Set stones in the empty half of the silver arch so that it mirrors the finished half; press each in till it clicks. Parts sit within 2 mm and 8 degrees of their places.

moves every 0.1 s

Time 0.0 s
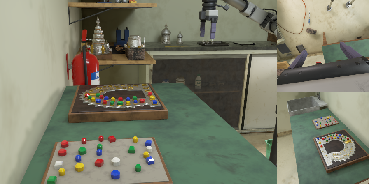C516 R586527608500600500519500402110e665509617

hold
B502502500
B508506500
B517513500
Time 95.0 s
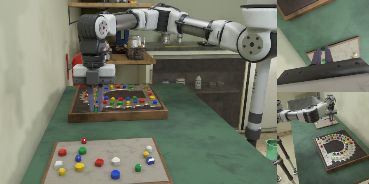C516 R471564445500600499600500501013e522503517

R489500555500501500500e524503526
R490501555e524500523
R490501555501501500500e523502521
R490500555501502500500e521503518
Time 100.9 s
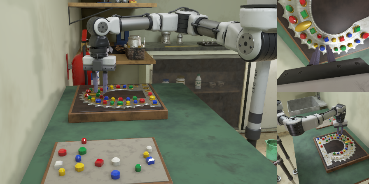C516 R468567496500600500600500494022e547506539

R520500450e493497496
R520499451e490496494
R520499451e487497492
R520500450e484498490
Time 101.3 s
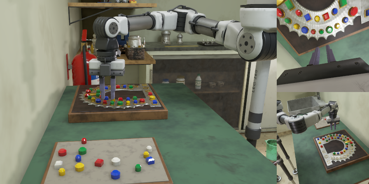C516 R478567475500600500600500494022e543504536

R520501450e483497489
R520500451e481497487
R520500451e478495483
R520500451e476495480
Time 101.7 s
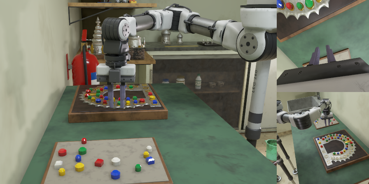C516 R487567454500600500600500494022e534502530

R521500450e475497479
R521499450e474496476
R520500450e472497471
R520500451e472498468
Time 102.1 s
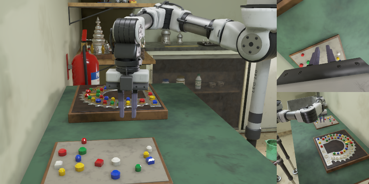C516 R496567433500600500600500494022e523501518

R520501451e473498466
R520503452499500501500e474499462
R519507455e476502462
R514513467e482506470
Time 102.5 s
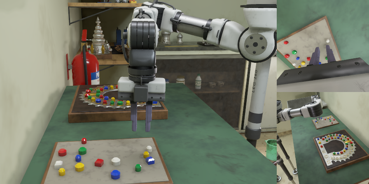C516 R505568413500600500600500494022e513500502

R508518481e489509482
R503516492e495507492
R501511497
hold
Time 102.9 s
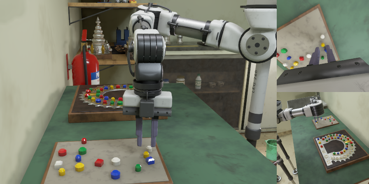C516 R508575408500600500600500494022e510503496

hold
R500500501
hold
hold
hold
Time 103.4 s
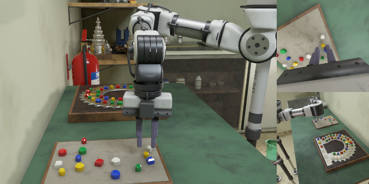C516 R508575408500600500600500494022e510503497

R500507501
R499514501
R499515501
R500512500
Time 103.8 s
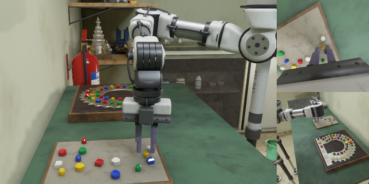C516 R507579408500600500600500494022e509506497

R501507500
R500504500
hold
hold
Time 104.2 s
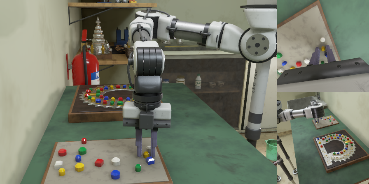C516 R507582408500600500600500494022e509507497

R500500500500500500478
hold
hold
hold
hold
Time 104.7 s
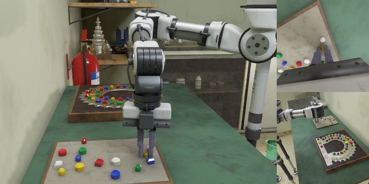C516 R507582408500600500600500494013e509507497

hold
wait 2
R500492500
R500482501
R498469506e507482508
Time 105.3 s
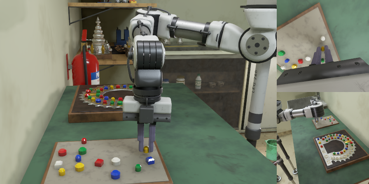C516 R507576409500600500600500494013e509505497

R494463515500501500500e512479515
R489468529e519484528
R484480543501502499500e524492536
R481491550501502499500e528498540
